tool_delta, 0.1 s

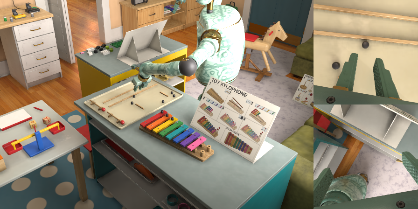R 133 745 2419, -41 91 5, 11 -1 99, 110. L -117 1036 1757, -30 86 40, 80 0 60, 26. Base. Camera 1127, 0 55 84, 100 0 0

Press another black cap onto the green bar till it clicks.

R500500500500500500500 L521499533500500501500 B500500500
